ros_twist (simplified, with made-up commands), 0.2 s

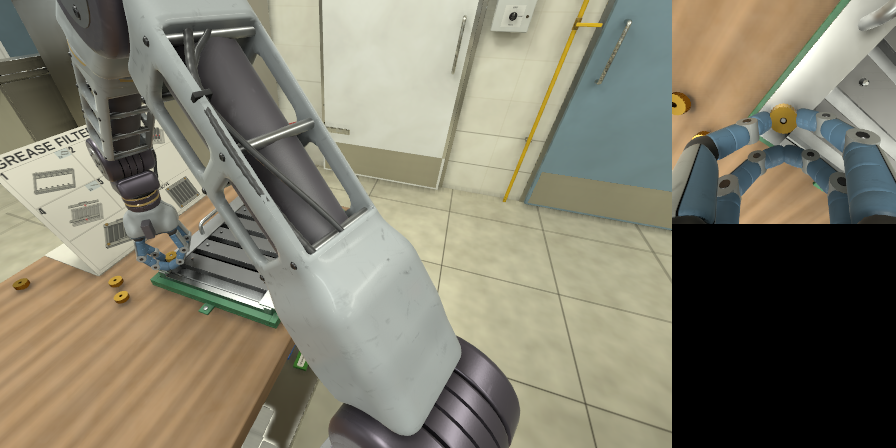R 872 18 56, 0 1 -100, -46 -89 -1, 18, tips 16 -17 145, 18 17 145, -18 4 142, -18 -5 141. Base. Camera 277 126 535, 53 -58 -62, -74 -67 0

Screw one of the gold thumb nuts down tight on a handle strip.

twist: {linear: {x: -0.003, y: -0.002, z: 0.004}, angular: {x: 0.00, y: 0.00, z: 0.11}}
gripper: {position: 0.004}
thumb: {thumb_x: -0.005, thumb_y: -0.128, thumb_z: 0.087}
index: {index_x: 0.000, index_y: 0.174, index_z: 0.135}
middle: {middle_x: 0.000, middle_y: 0.125, middle_z: 0.105}
ring: {ring_x: 0.000, ring_y: -0.124, ring_z: 0.099}
cmd_vel: {linear: {x: 0.000, y: 0.000}, angular: {z: 0.00}}
